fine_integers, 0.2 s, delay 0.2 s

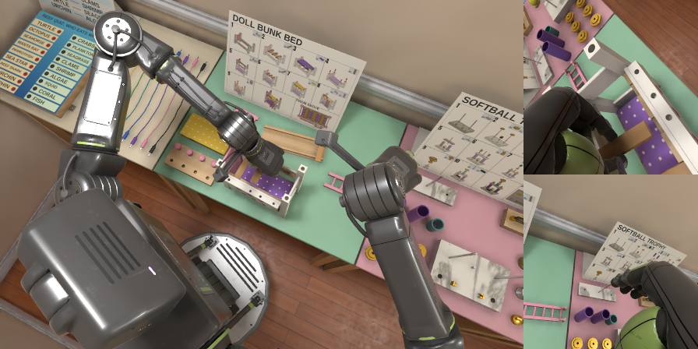R 477 -130 1206, 0 0 -100, 100 0 0, 96, tips 15 -12 123, 21 106 124, 4 106 125, -13 107 122, -28 104 102. L 385 98 951, 4 29 -96, -36 90 25, 6, tips 15 -33 124, 15 -63 125, 7 -46 63, -10 -42 56, -22 -42 51. Base. Camera 191 -137 1829, 20 24 -95, 75 -66 -1
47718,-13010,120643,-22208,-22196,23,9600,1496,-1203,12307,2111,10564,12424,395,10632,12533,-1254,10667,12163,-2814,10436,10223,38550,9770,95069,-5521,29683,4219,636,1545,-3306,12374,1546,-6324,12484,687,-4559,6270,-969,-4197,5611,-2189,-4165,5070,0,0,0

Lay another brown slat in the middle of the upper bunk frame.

47768,-13001,120617,-22211,-22202,27,9600,1492,-1200,12307,2112,10562,12425,393,10631,12533,-1256,10666,12164,-2815,10434,10224,38243,9753,94227,-5501,29734,4223,0,1620,-4259,12079,1720,-5381,12230,685,-4481,6340,-977,-4213,5593,-2159,-4167,5065,-2,9,2
